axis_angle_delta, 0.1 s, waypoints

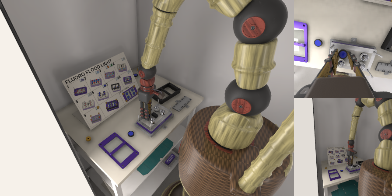R 419 -105 78, 0 0 -100, -12 -99 0, 33. Base. Camera 166 514 775, 29 -70 -66, -93 -38 0

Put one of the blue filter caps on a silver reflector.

position: -0.1 0.1 -0.2; gripper: 4.4
base: 0.0 -0.1 0.0
